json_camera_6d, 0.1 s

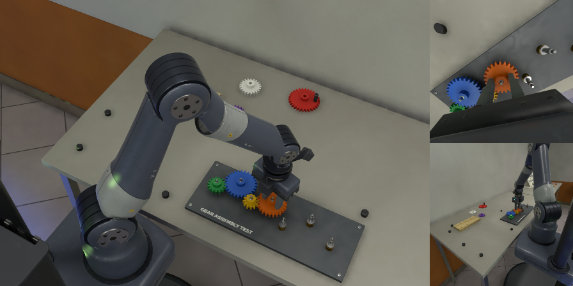R 145 142 1324, 1 62 78, 71 55 -44, 32. Base. Camera 1177, 0 -62 -78
{"arm": {"position": [0.145, 0.142, 1.324], "rotation": [0.706, -0.560, 0.434, 0.708, 0.550, -0.443], "gripper": 0.032}, "base": [0.000, 0.000, 0.000]}

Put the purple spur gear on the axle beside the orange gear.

{"arm": {"position": [0.145, 0.140, 1.321], "rotation": [0.706, -0.559, 0.435, 0.708, 0.549, -0.444], "gripper": 0.037}, "base": [0.000, 0.000, 0.000]}
